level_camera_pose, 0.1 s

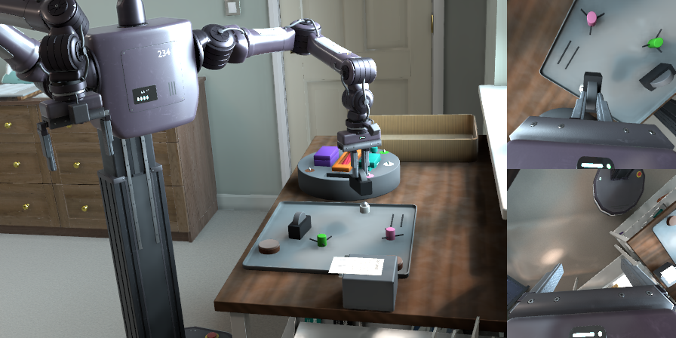R -380 378 1244, 0 100 0, 81 0 59, 110. L 244 636 1720, 0 100 0, -97 0 -25, 17. Base. Camera 778, -3 33 94, 100 9 0
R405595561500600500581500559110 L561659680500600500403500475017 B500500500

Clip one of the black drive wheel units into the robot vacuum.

L559658688499600500408499461000
